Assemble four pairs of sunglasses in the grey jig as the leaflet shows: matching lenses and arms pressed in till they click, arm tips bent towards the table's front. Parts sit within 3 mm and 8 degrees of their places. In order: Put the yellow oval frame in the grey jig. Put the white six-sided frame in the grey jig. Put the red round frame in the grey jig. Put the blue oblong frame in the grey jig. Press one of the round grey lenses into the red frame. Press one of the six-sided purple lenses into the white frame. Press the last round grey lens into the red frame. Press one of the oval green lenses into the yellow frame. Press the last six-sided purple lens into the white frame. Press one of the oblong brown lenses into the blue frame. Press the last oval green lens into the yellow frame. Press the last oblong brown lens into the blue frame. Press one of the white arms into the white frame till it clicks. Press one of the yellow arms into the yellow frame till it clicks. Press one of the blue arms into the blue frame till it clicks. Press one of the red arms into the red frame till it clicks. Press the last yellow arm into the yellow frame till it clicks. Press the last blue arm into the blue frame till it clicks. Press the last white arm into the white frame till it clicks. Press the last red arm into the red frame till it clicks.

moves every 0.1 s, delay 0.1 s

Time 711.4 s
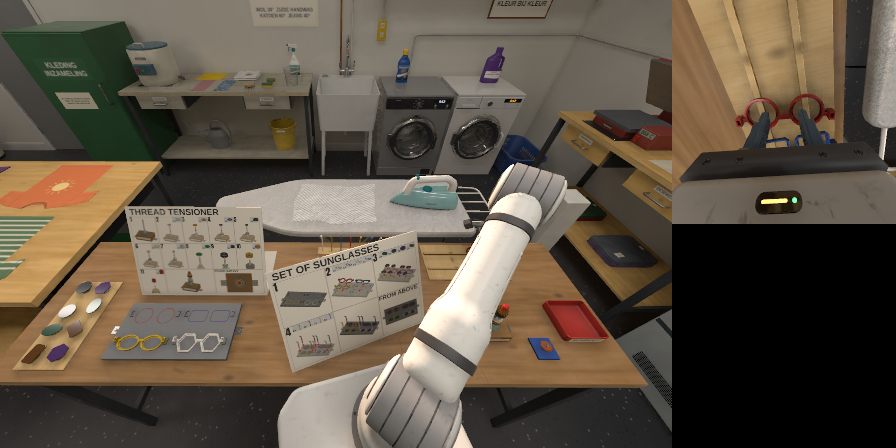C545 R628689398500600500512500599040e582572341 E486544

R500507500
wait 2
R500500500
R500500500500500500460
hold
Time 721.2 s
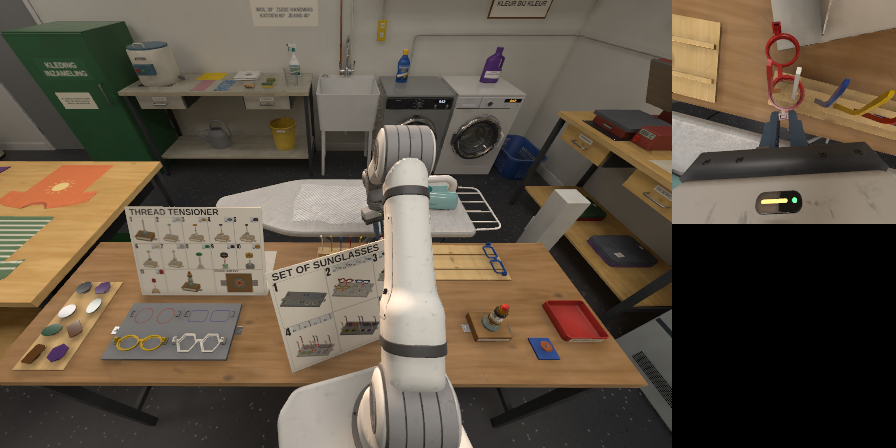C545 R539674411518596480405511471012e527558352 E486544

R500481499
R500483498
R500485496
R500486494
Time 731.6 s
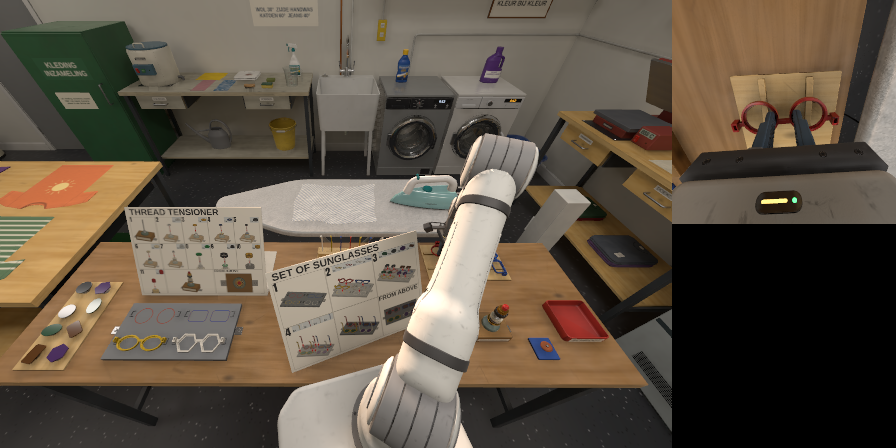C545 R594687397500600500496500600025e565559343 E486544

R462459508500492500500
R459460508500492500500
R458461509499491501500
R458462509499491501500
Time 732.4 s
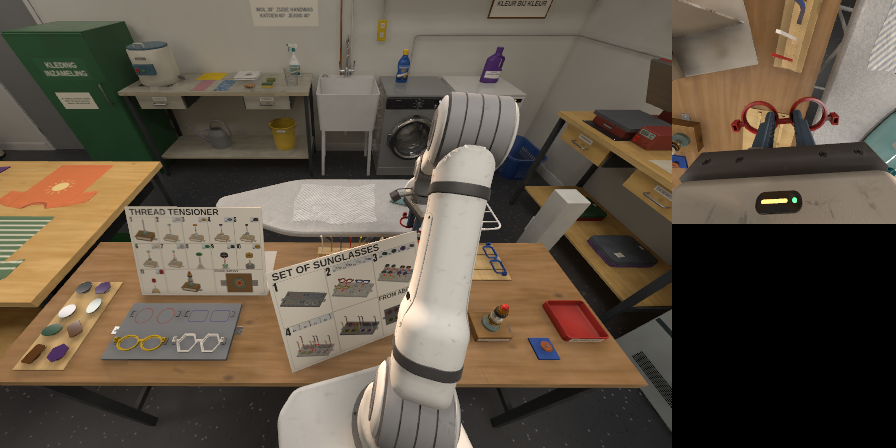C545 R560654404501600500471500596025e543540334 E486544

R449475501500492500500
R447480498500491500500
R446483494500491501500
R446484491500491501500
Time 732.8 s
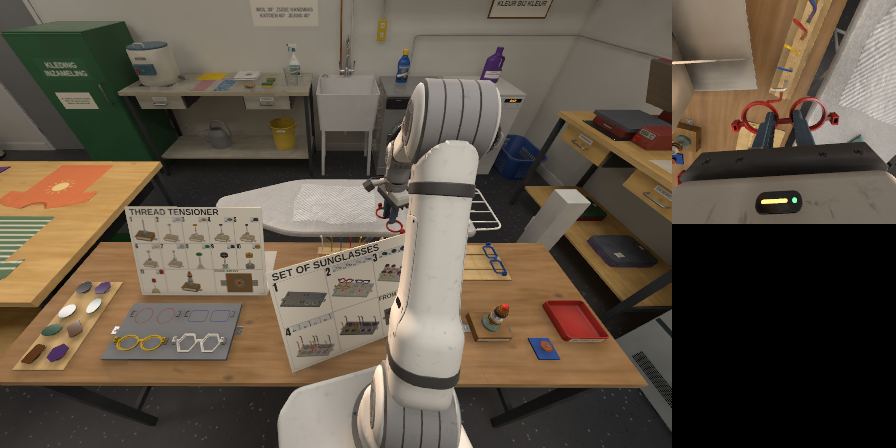C545 R539645404501600500460500591025e532534328 E486544

R446485489499491501500
R445485488499491500500
R446485487500491500500
R446485486500491501500
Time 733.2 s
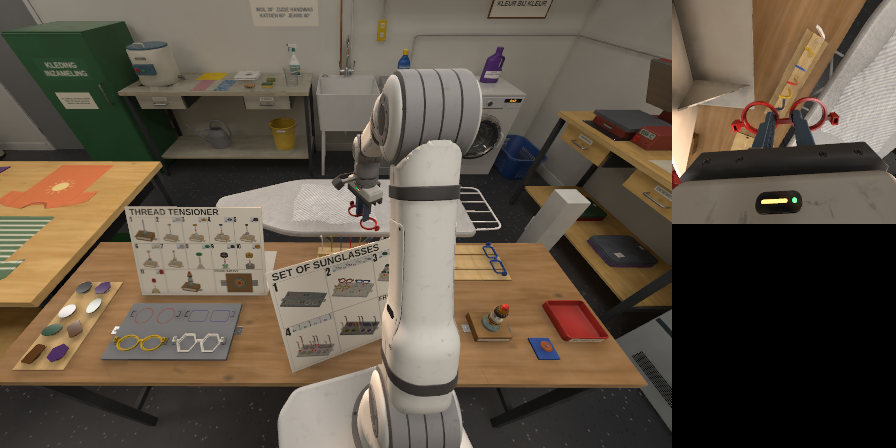C545 R516639399501600500448501585025e523530323 E486544

R447485486500492501500
R447485486500492501500
R446485486500491500500
R446484485500491500500
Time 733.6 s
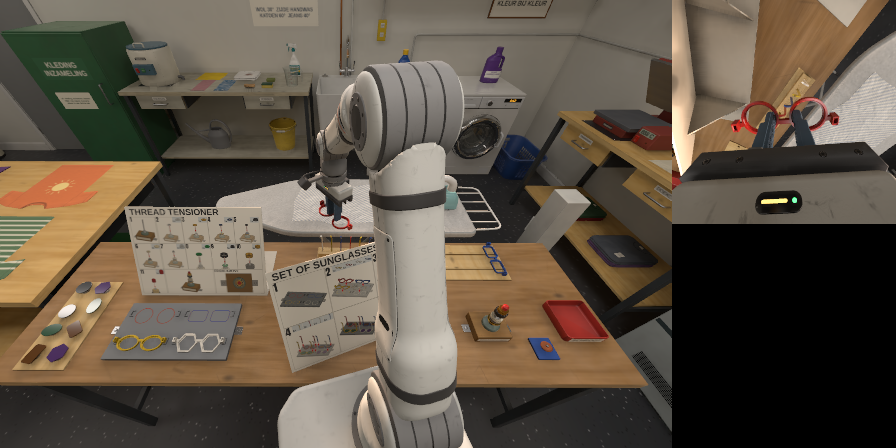C545 R494632394500600500438500578025e514527316 E486544

R446485485499491501500
R447485485499491501500
R447486486500491501500
R446486485500491500500
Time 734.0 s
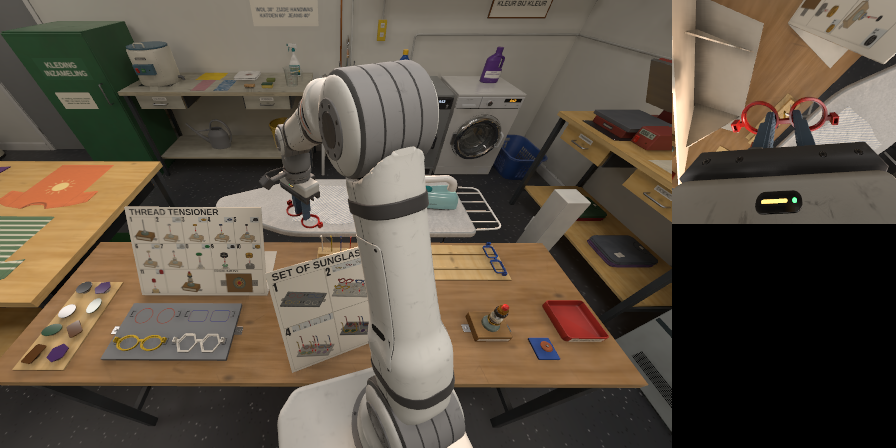C545 R471626388501600500428501570025e507526312 E486544

R446487484500492500500
R446491484500492501500
R449503483500491501500
R450515482500491501500
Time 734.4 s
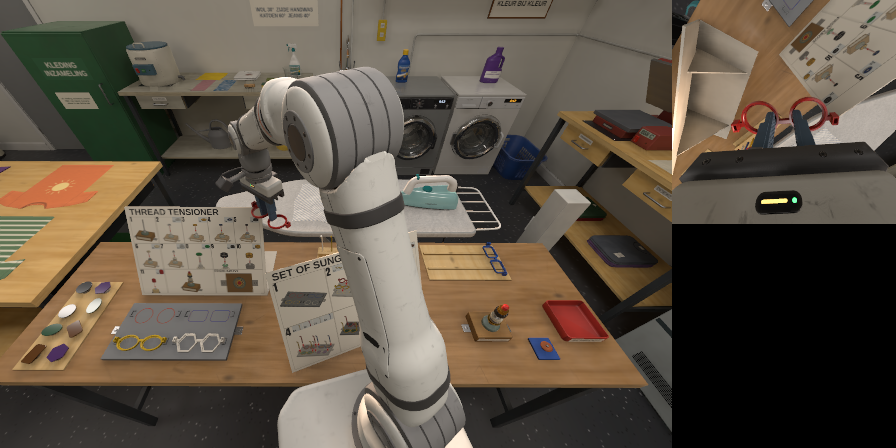C545 R449622381500600500420500560025e499528311 E486544

R452525482499491500500
R453528482499491500500
R455530482500491501500
R455530482501491501500
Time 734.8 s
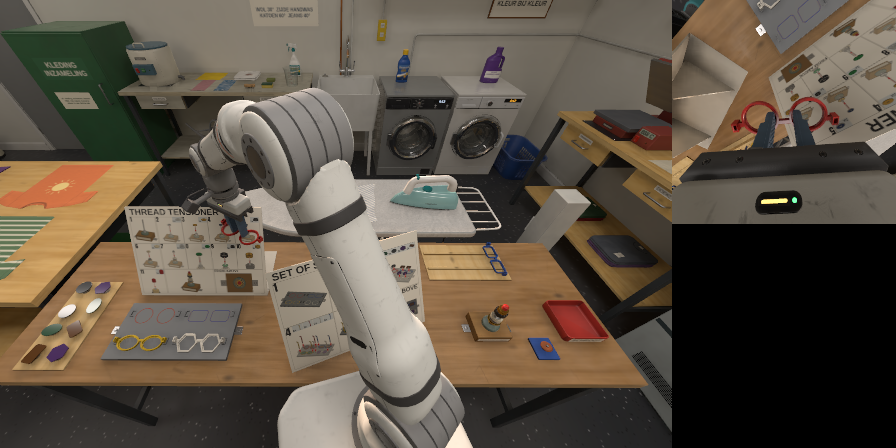C545 R429632374501600499413501549025e487533312 E486544

R455531482500491501500
R455532482500492501500
R456532482500492501500
R456531482500491500500
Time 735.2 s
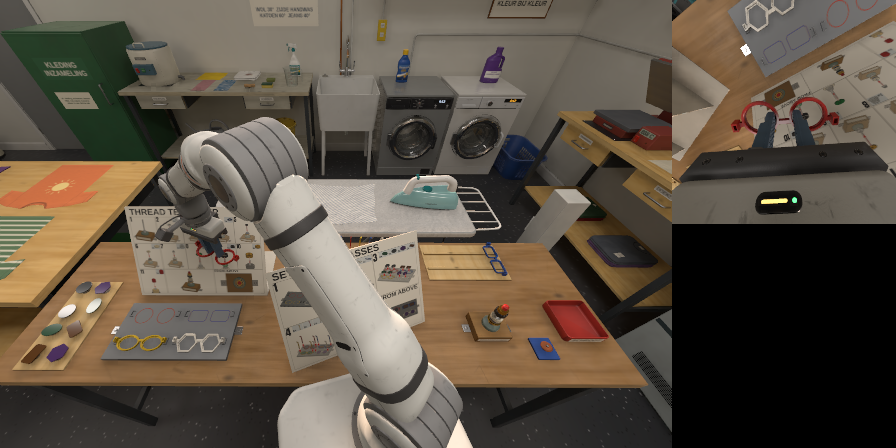C545 R410645366500600500408500538025e474541314 E486544

R456531482500491500500
R455532483500491501500
R456531483500491501500
R456531482500491501500
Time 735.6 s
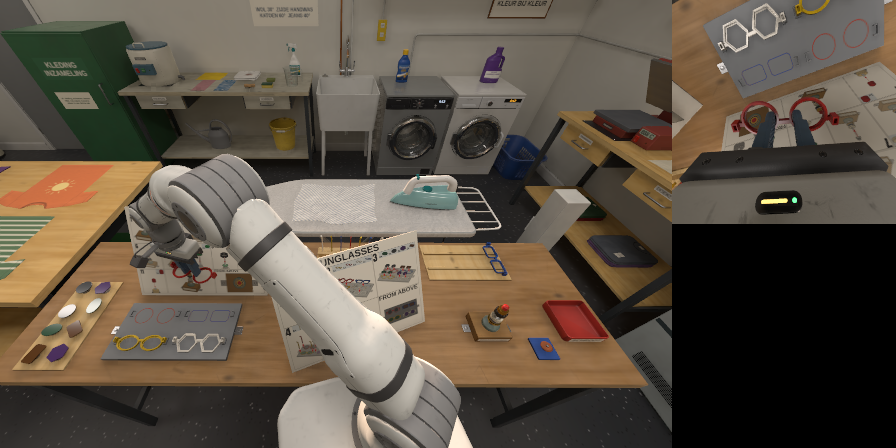C545 R391658359500600500403500526025e460553314 E486544

R455531482500491501500
R455532482500492501500
R456532483500492500500
R457531483500491500500
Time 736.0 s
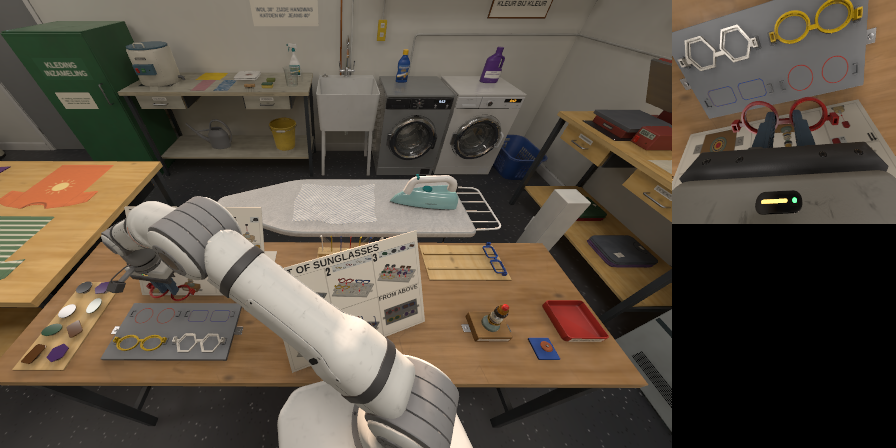C545 R372671352500600500401500514025e447569313 E486544

R461529485500491501500
R467526487500492501500
R479522492500495501500
R489518496
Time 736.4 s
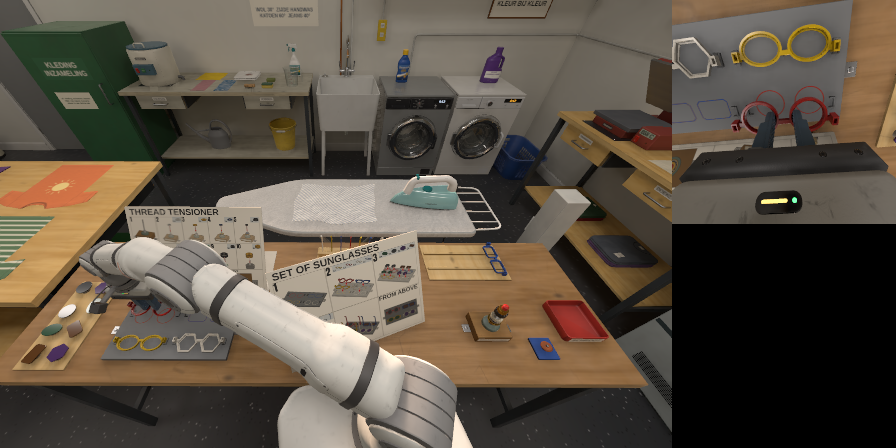C545 R357683346501600499400501502025e437590311 E486544

R497510499
hold
R500499500
hold
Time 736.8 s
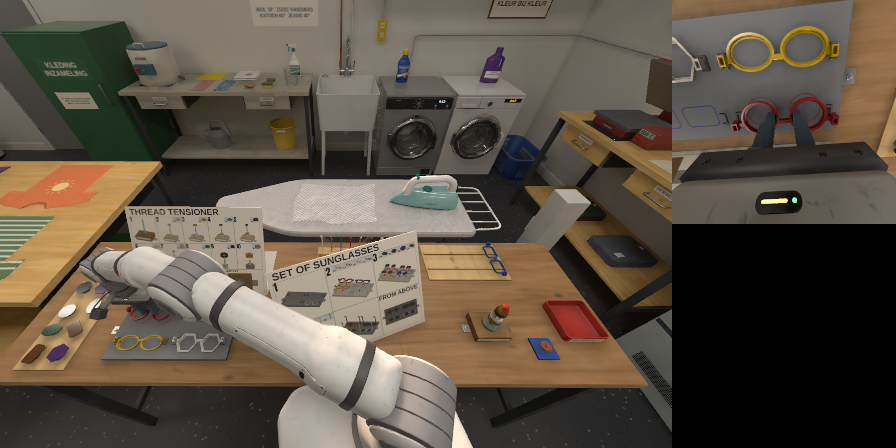C545 R356687345500600500400500501025e435596310 E486544

R500501500
R501506500501500500500
R501510500
R501510499
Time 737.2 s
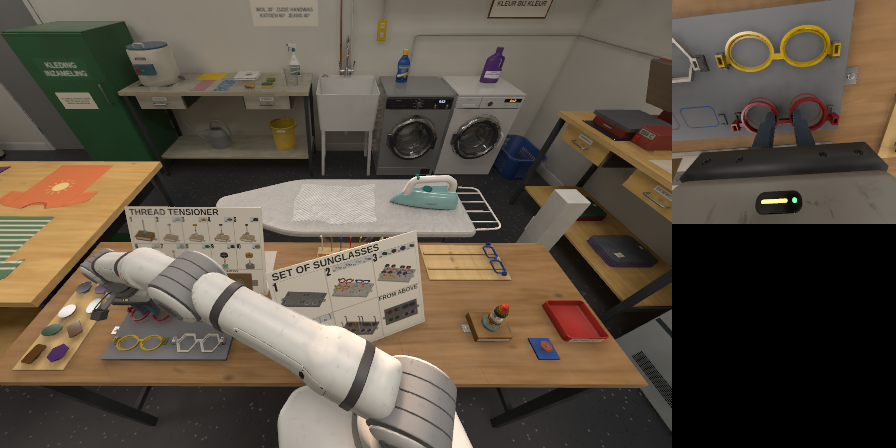C545 R356688345500600500400500501025e435596310 E486544

R501508500
R500505500
R500504500
R500503500
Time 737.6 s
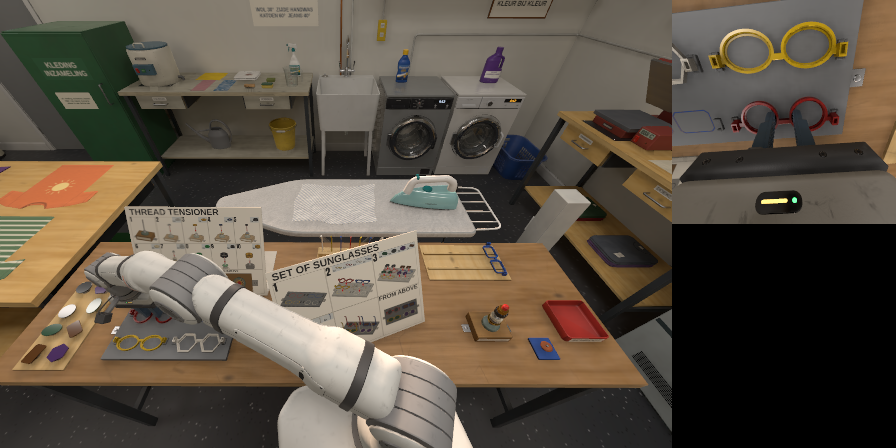C545 R356691345500600500400500501025e435598310 E486544

hold
hold
R500500500500500500511
hold
hold
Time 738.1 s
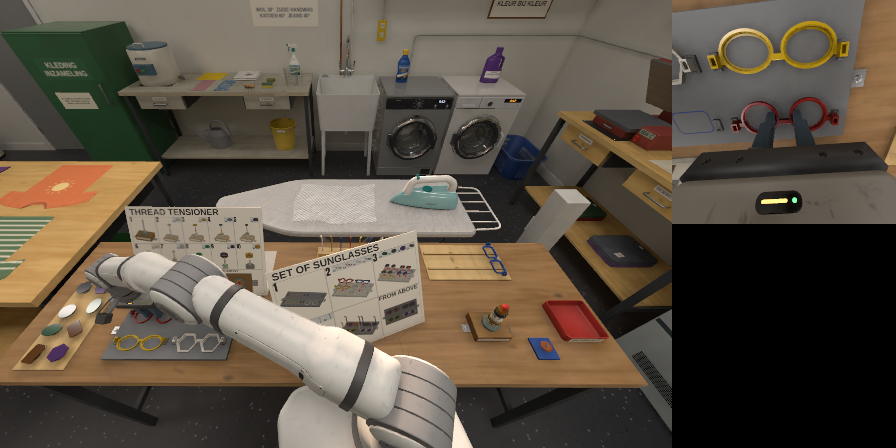C545 R356692345500600501400500501025e435599310 E486544

hold
R500500500
hold
R500495500
R500488500
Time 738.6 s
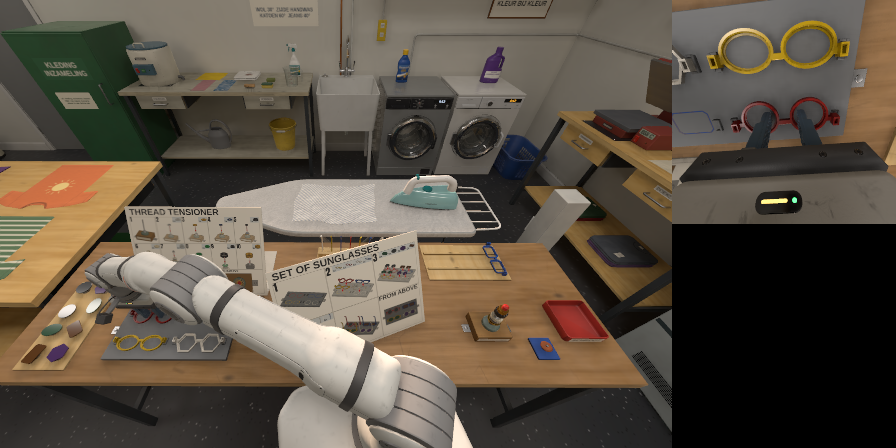C545 R356692345500600500400500501036e435599310 E486544

R509479503500502500500
R525472508500505500500
R539469513500507500500
R548472515500508500500
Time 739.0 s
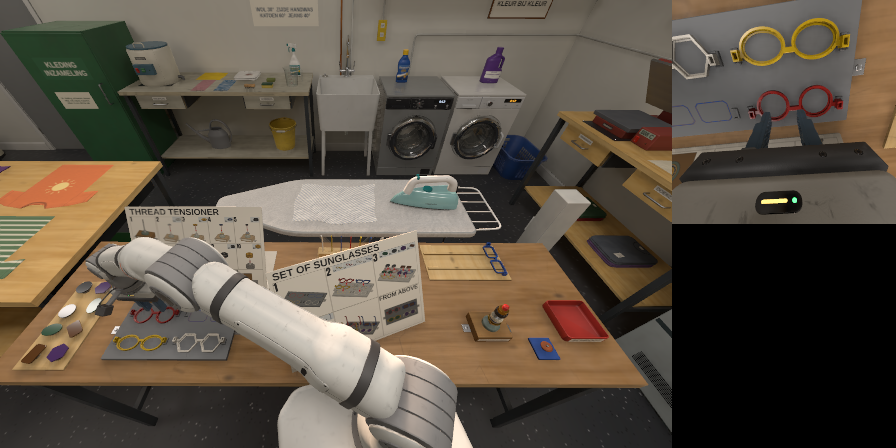C545 R362683347500600501400500505036e438589311 E486544

R551477516500509500500
R552479517500509500500
R552480517500508499500
R552480517500508499500
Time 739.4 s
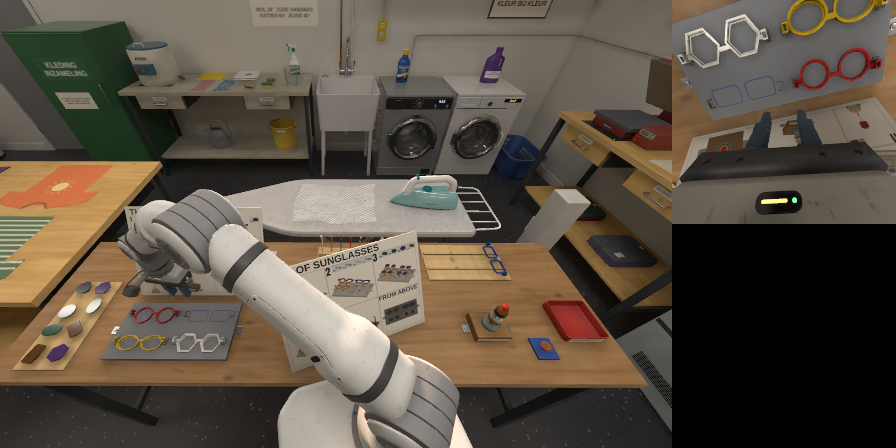C545 R383673354499600501402499518036e449567314 E486544

R552481517499508499500
R552480517499508500500
R552480517500509500500
R552480517500509499500
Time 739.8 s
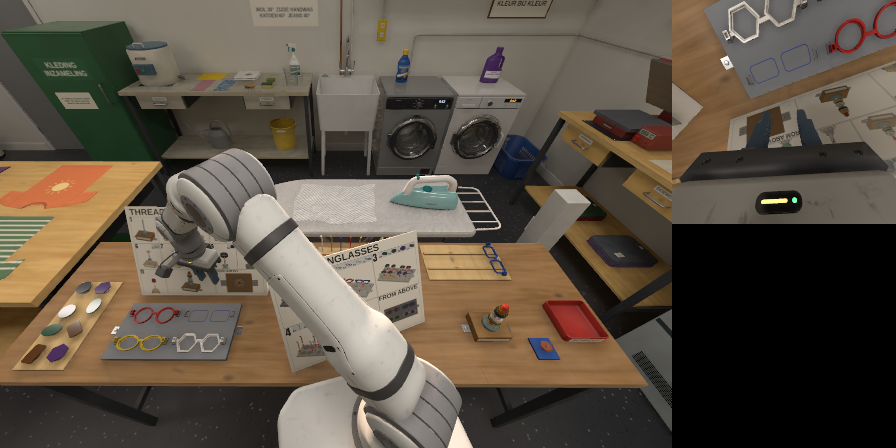C545 R405665361499600500404499529036e463552316 E486544

R552481517500508499500
R552481517500508499500
R552481517500508500500
R552481517500508500500
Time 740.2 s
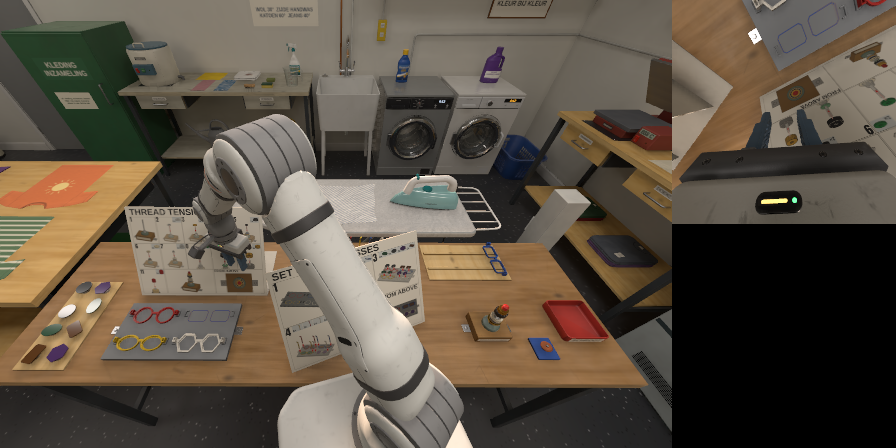C545 R427658368499600500409499540036e477542317 E486544

R552482517500508499500
R553484518500509499500
R553487518500509499500
R554491518500508499500
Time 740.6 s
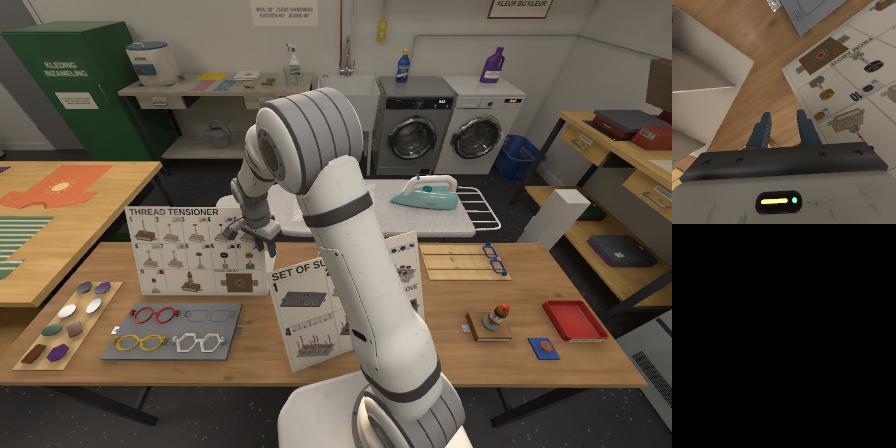C545 R449651375499600500414499552036e490534317 E486544

R555494517500508499500
R555497516500508500500
R556498515500508500500
R556499515500508499500
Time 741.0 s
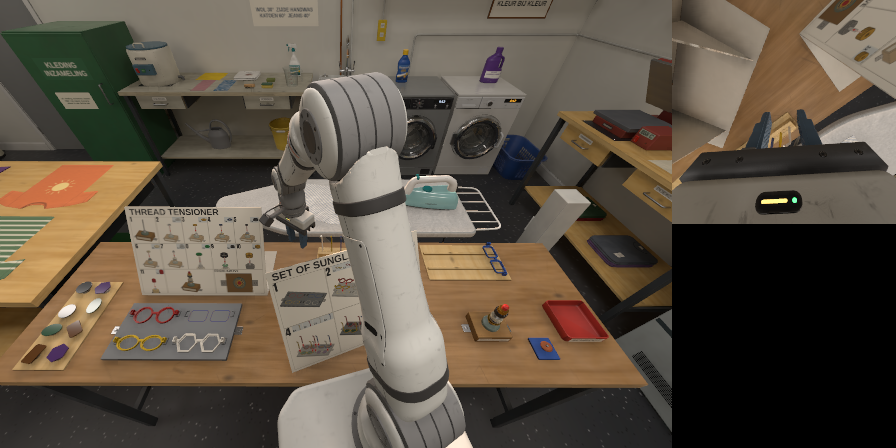C545 R472648382499600500421499561036e501530318 E486544

R556500514500509499500
R556499514500509499500
R556499514500508500500
R556499513500508500500
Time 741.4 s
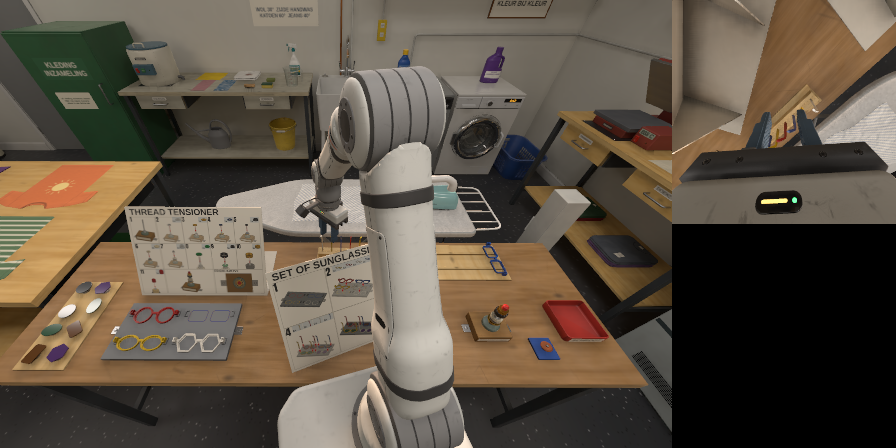C545 R495648388500600500429500570036e512529319 E486544

R556499513501508499500
R556499513501508499500
R556499514500508499500
R557499514500509500500
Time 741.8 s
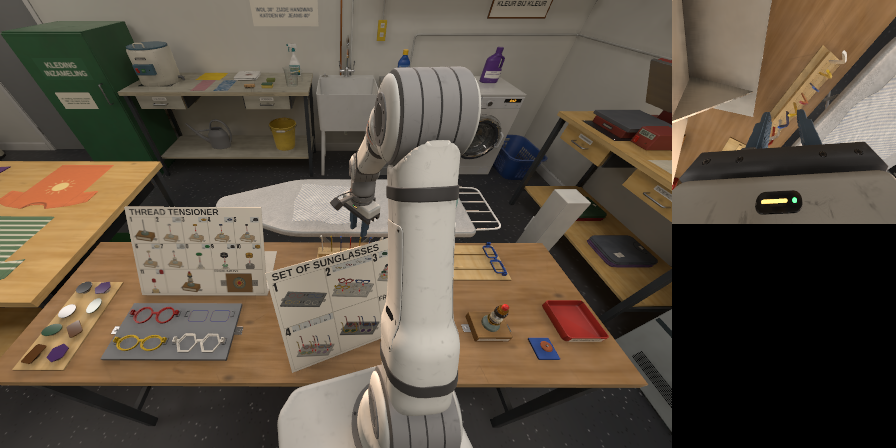C545 R519648393499600500438499578036e522529322 E486544

R556500513500509500500
R556500512500508499500
R556502513500508499500
R556505514500508499500
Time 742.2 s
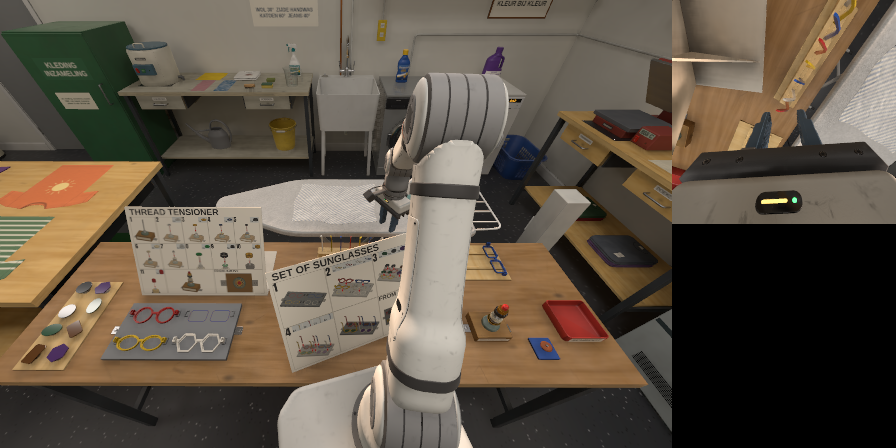C545 R542648399499600500448500585036e531532325 E486544

R556509513500508499500
R555514511500508499500
R554518509500508500500
R553520508500509500500
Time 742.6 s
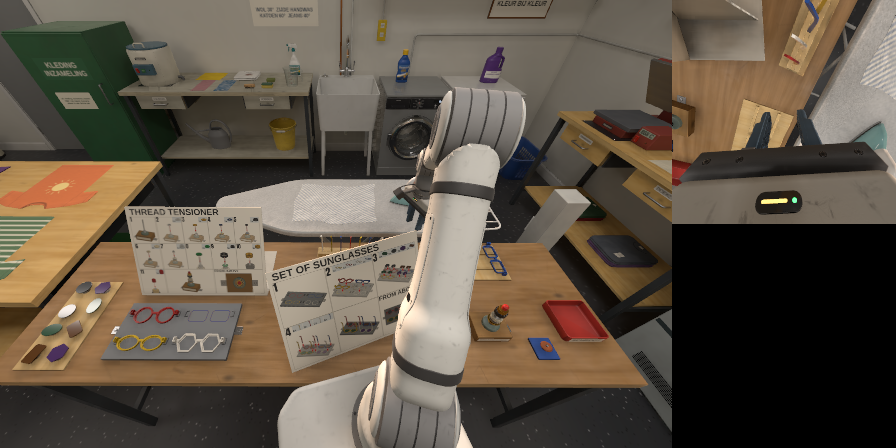C545 R565652404500600500458500591036e543538331 E486544

R553520506501509500500
R553520504501508499500
R554521502500508499500
R554521501500508499500
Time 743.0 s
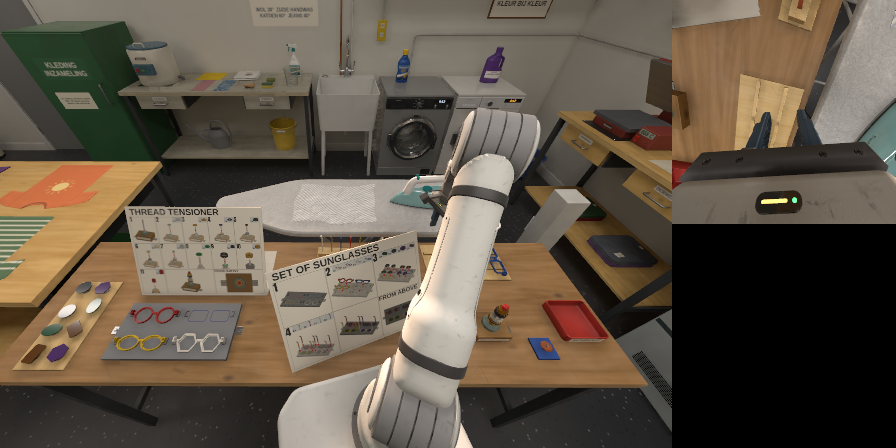C545 R588661406500600500469500595036e555546337 E486544

R554521499500508500500
R554520496500508500500
R554520494500509499500
R554519493501509499500
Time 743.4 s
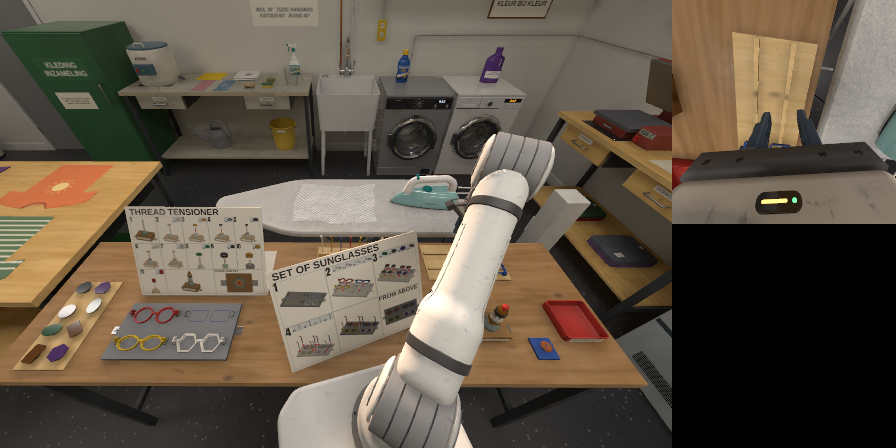C545 R610669405499600500481500598036e568557340 E486544

R553519491501508499500
R553520490500508500500
R550519490500508500500
R545518491500508499500
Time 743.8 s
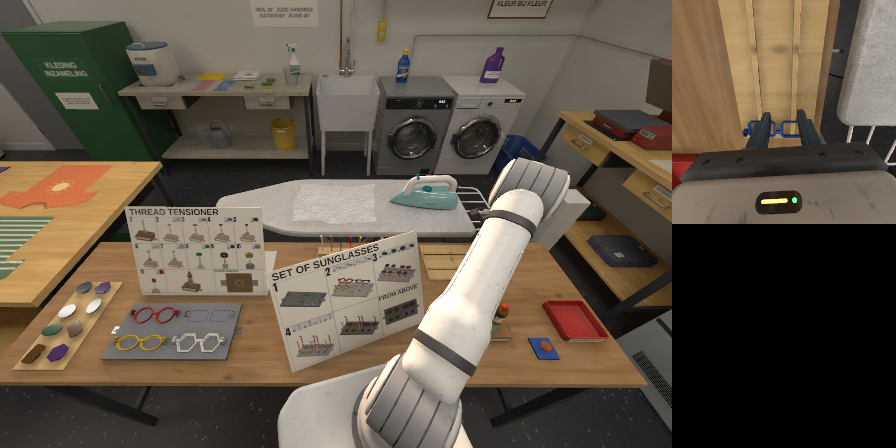C545 R632678401499600500493500600036e581569340 E486544

R534516493500507499500
R520515496
R509512499
hold
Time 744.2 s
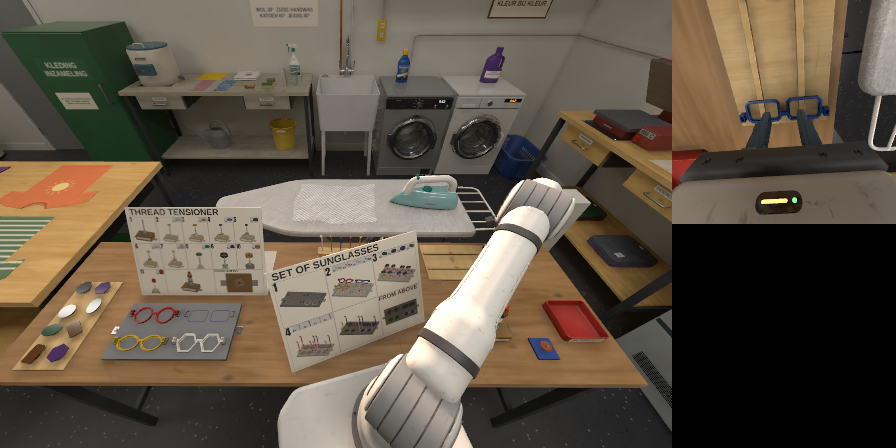C545 R644684399500600500501500600036e589580339 E486544

hold
hold
hold
R500508500
R500515500
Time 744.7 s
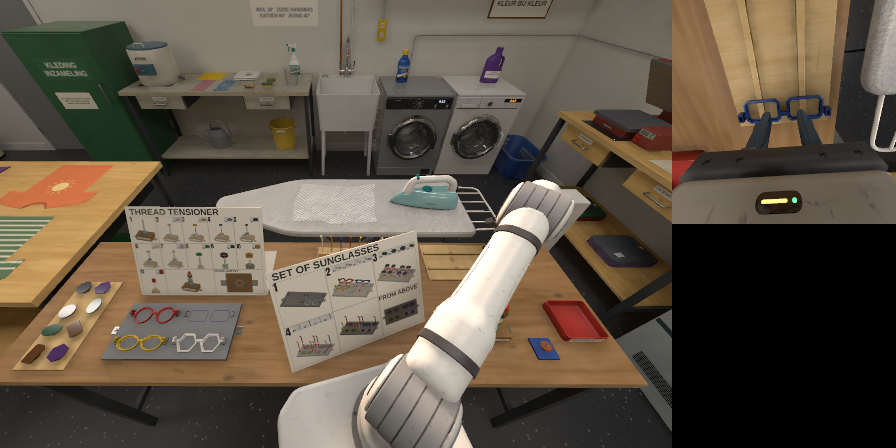C545 R645685399500600500501500600036e590581339 E486544

R500517500
R500513500
R500507499
hold
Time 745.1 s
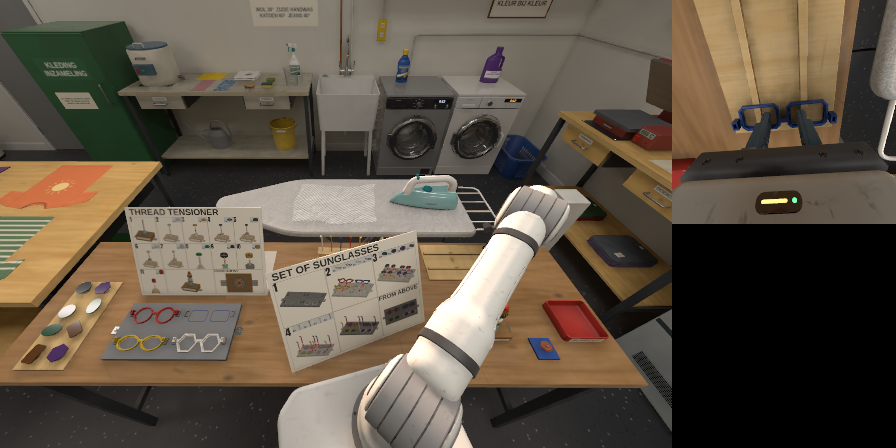C545 R645691399500600500501500600036e591585340 E486544

R500500500
hold
R500500500500500500464
hold
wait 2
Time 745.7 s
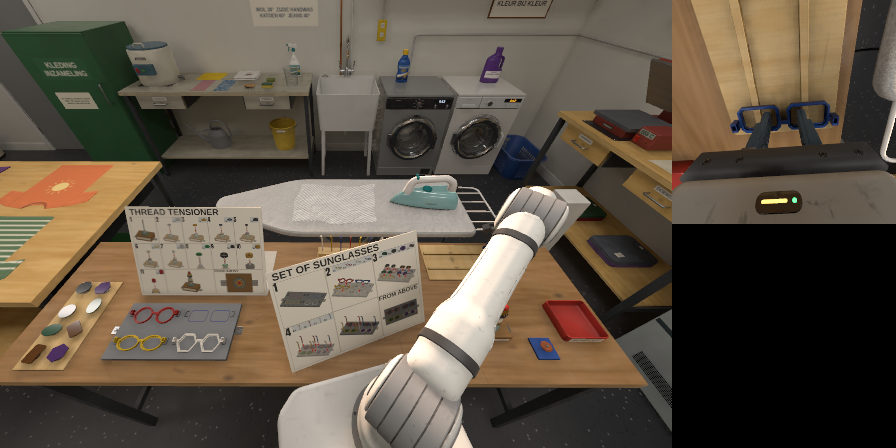C545 R645692399500600500501500600035e591585340 E486544

hold
hold
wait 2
R500491500
R497482501500499500500
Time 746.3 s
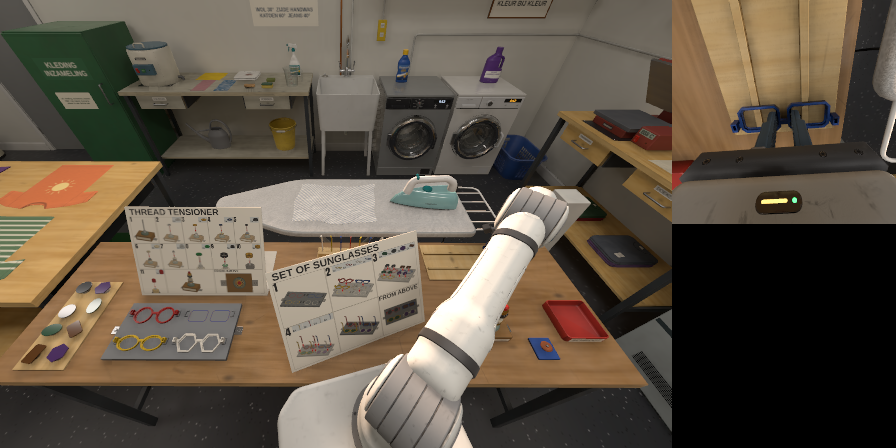C545 R645692399500600500501500600020e591585340 E486544

R484473507500496500500
R468471514500493500500
R456473520500492500500
R451479521500491500500
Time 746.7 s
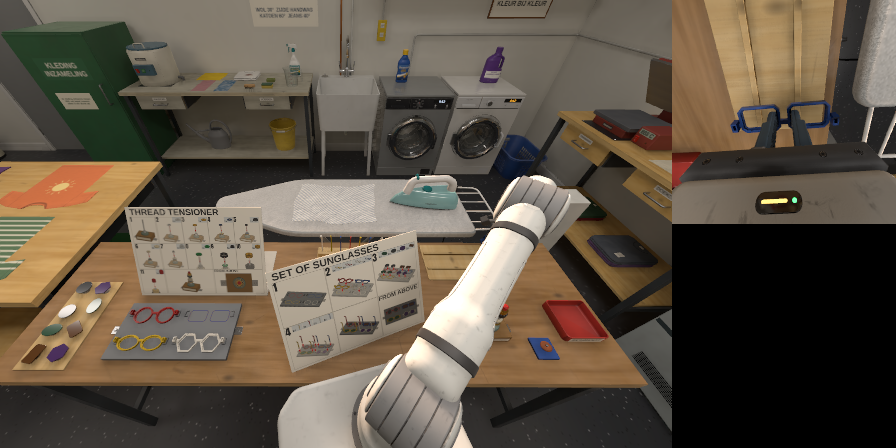C545 R638682402500600500495500600020e586577341 E486544

R450482522500491501500
R449482522500491501500
R448482519500491500500
R448482516500491500500
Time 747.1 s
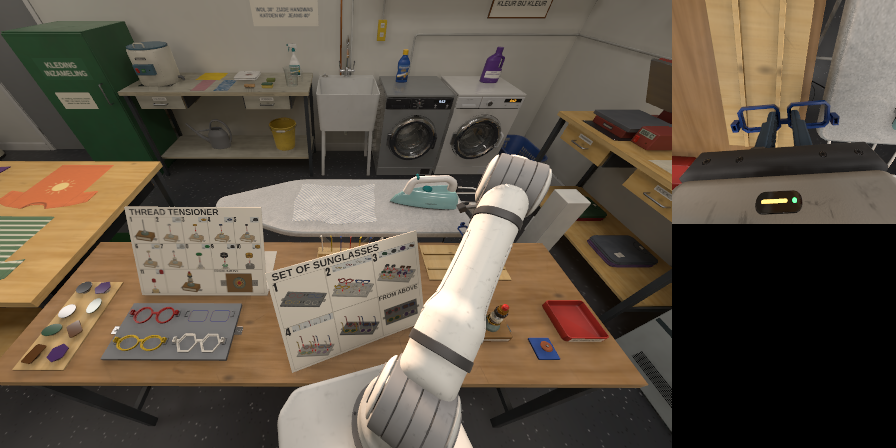C545 R618674411500600500483500598020e574568344 E486544

R447481512500491500500
R446481509500491501500
R446480504500491501500
R446480500500491501500
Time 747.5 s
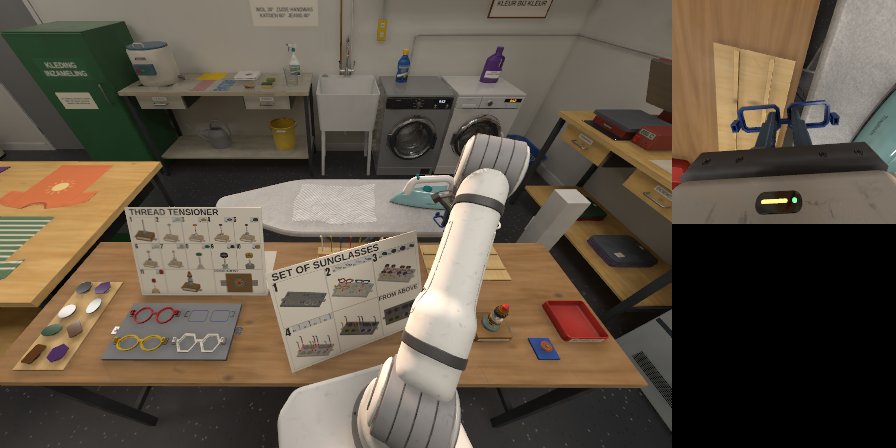C545 R596667416500600501470500595020e561559345 E486544

R446480496500491500500
R446480493499491500500
R447479489499491500500
R447480486500491501500
